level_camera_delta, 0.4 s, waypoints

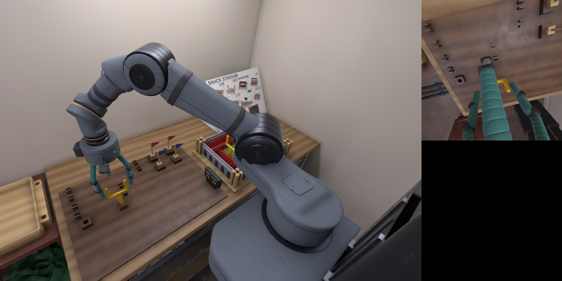R -302 600 473, 1 100 0, 38 0 93, 97. Base. Camera 719, 4 63 78, 100 -6 0

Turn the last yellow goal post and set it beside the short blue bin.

R500506500500500500500 B500500500
